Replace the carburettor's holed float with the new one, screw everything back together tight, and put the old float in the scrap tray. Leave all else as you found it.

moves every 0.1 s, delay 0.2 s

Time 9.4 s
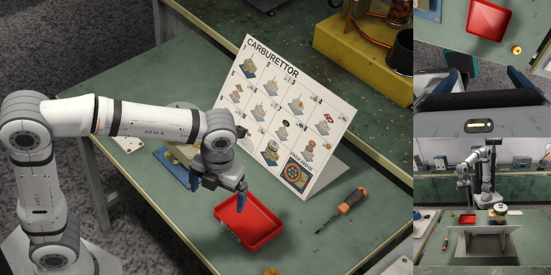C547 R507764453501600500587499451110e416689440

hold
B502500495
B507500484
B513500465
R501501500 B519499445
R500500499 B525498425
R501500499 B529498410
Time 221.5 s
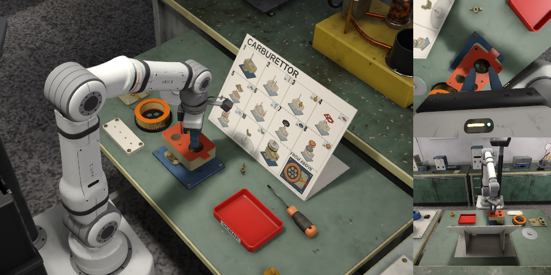C547 R492789522500600500489500401028e435689461

R500513501
R501511501
R500507499
hold
R500500500
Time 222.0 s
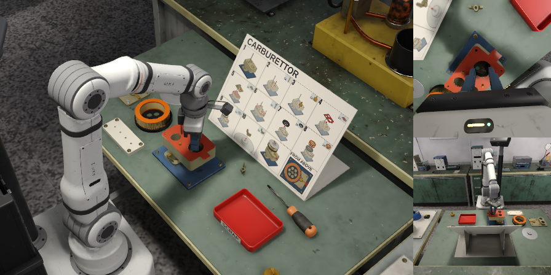C547 R492794522500600500489500401028e437689463

R500499500500500500472
hold
hold
hold
hold
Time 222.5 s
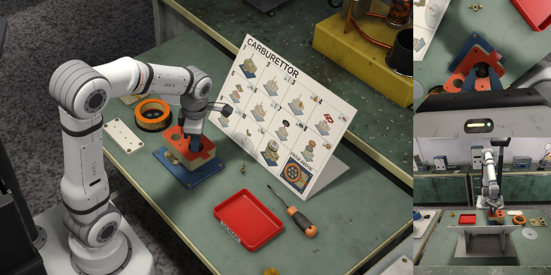C547 R492794522500600500489500401025e437689464

hold
hold
hold
R500493500
R500487501
R500481501
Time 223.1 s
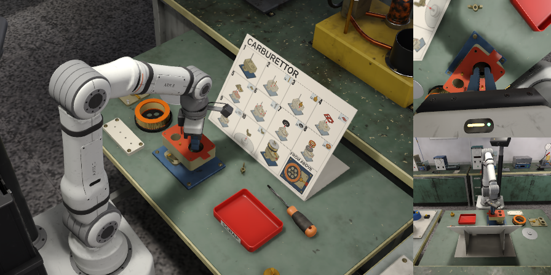C547 R492794522500600500489500401010e437689463

R500481500
R500479500
R500479500
R500486500
hold
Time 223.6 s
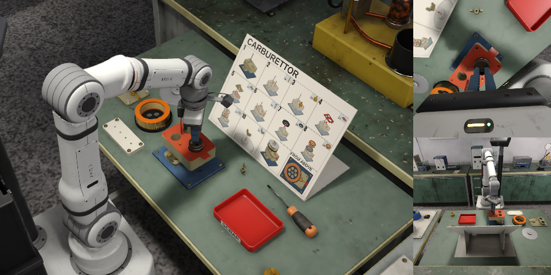C547 R492785522500600500489500401010e434689461

hold
R500500500
hold
R504495495
R511486486
R519484474
R526490464
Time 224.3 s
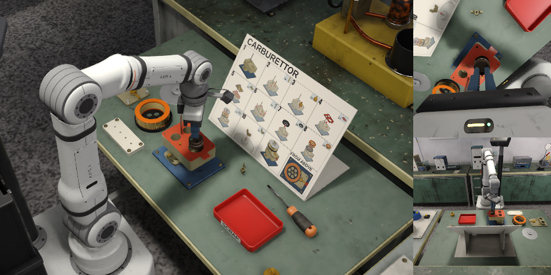C547 R492782522500600500489500401010e433689459

R530499458500500500500
R531505456
R531510456
R531513457
R531516458
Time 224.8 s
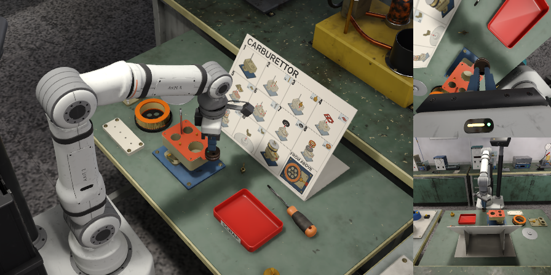C547 R505778505500600501489501401010e432689457

R530518459
R529522460
R527527462
R522529469
R515527479
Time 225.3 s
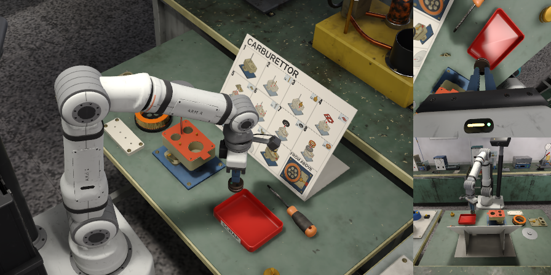C547 R521787484500600500489500401010e440689459

R508519489
R503510495500500500500
hold
hold
hold
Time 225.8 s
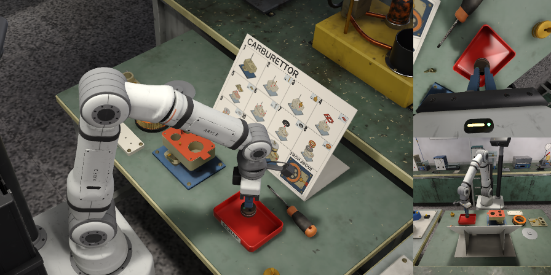C547 R528797475500600500489500401010e450691459

R500512500
R500523500
R500526500
R500520501
R500513500
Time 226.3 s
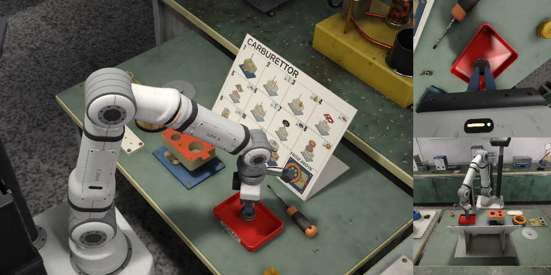C547 R528803474500600500489500401010e452691460

R500508500500500500514
hold
hold
hold
hold
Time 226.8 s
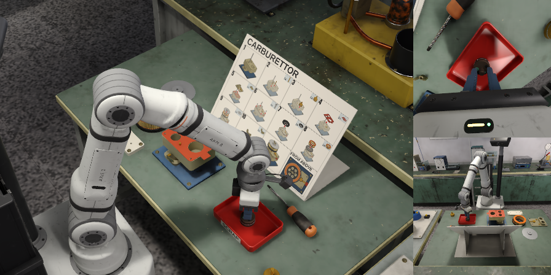C547 R528808475500600500489500401025e456692460

hold
R500492500
R501483498
R504471488
R507465476500500500504
R511471461
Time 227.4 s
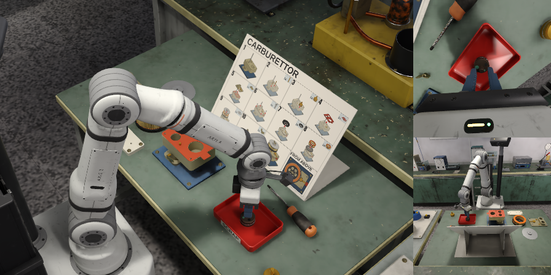C547 R528804474500600500489500401024e454692460

R514483450
R517496444
R517503444
R515512445
R515518449
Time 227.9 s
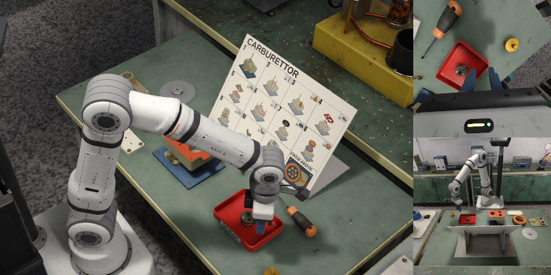C547 R535794452500600500489500401028e452691455

R511522461
R507522475
R503515488
hold
R500501499
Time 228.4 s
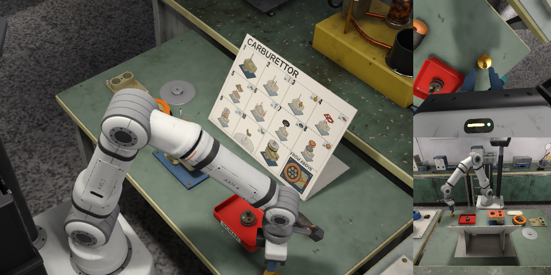C547 R541803433500600500489500401028e463695448

hold
hold
R500505499
R501510498
R501513498
R501511499
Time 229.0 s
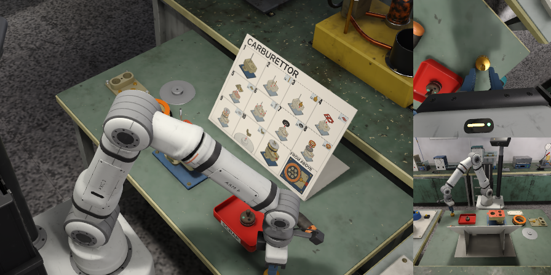C547 R541804432500600500489500401028e465695448

R499506500
hold
R500500500
R500500500500500500472
hold
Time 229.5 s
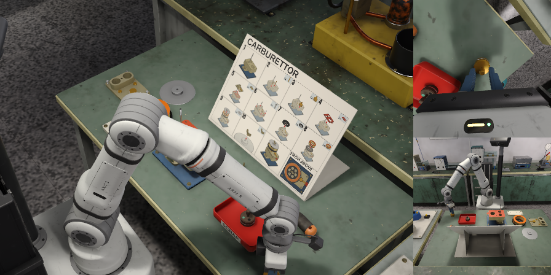C547 R541809431500600500489500401028e467696447

hold
hold
hold
hold
hold
hold
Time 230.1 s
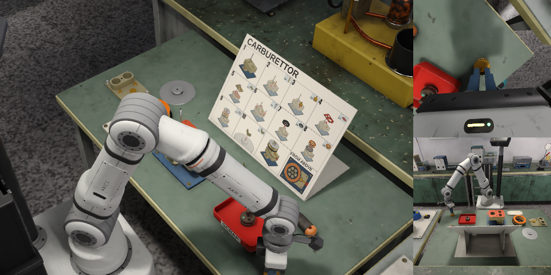C547 R541809431500600500489500401011e467696447

R501493500
R500485502
R494475512
R486470525
R480470538
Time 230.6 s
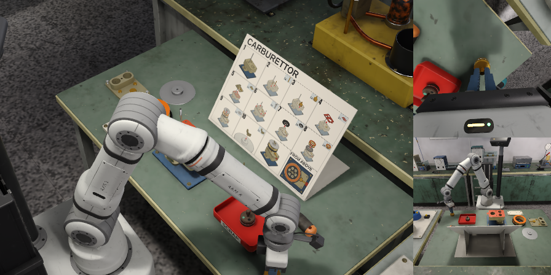C547 R541806432500600500489500401010e466696447

R477473544
R475478547
R475480548
R475483550
R474484550
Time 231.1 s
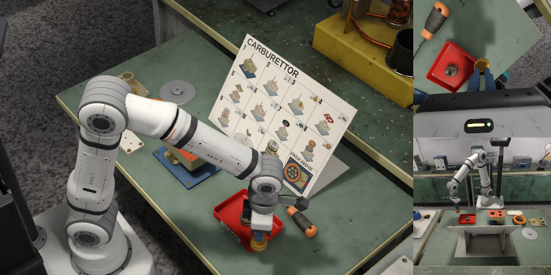C547 R531793449500600499489499401011e449691454

R474485550
R474487550
R474488551
R474489551
R473490551
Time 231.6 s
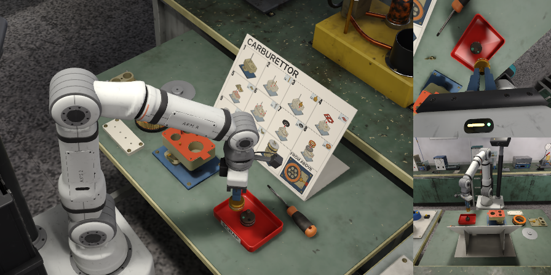C547 R518785474500600499489499401011e435689456

R474491551
R474493552
R474495552
R474499552
R475504550500500500500
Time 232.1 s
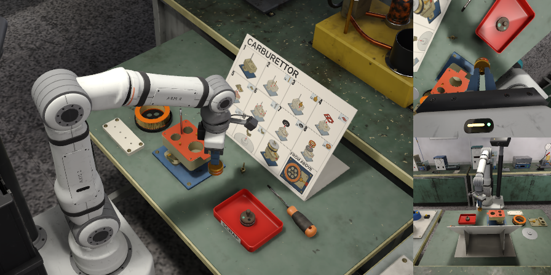C547 R504780499500600499489499401011e429689455

R479510542
R485513531
R492509516
R497504506
hold
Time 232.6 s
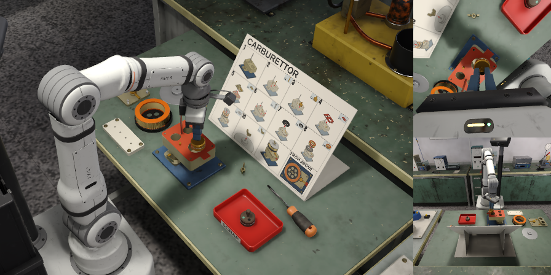C547 R493782521500600499489499401011e433689459

hold
R500504501
R499507501
R499510501
R499510500
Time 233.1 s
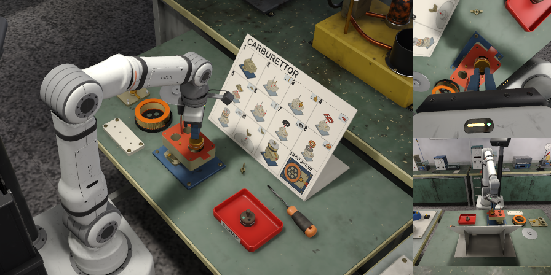C547 R492784522500600500489500401011e434689460

hold
R500502500
R500500500
hold
hold
R500505500
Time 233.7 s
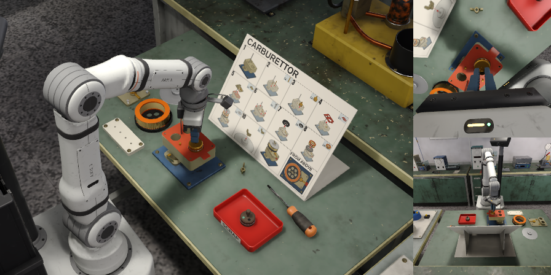C547 R492787523500600500489500401011e435689461

R500509500
R500512500
R500512500
R500512500
R500511500
